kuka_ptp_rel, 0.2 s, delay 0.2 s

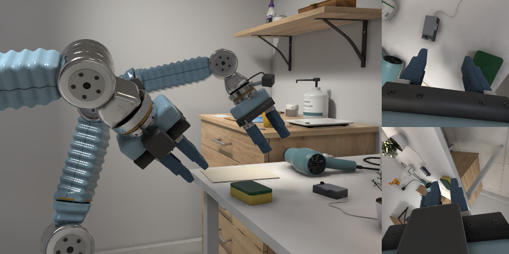R joints -52 13 -13 85 12 52 83, 451 115 152, 31 69 -66, -65 -35 -67, 20. L joints 53 -3 33 73 -13 68 123, 474 494 140, 54 17 -83, -40 -81 -43, 61. Torso joints 214. Camera 730 -401 290, -48 87 -13, 88 48 -1

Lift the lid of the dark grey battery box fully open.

R: PTP_REL {A1 1.15, A2 4.03, A3 1.22, A4 -1.59, A5 -0.74, A6 -3.53, A7 -6.57}
R: GRIP(17.4)
L: PTP_REL {A1 -7.31, A2 8.83, A3 -0.90, A4 -7.79, A5 -12.04, A6 2.74, A7 -1.06}
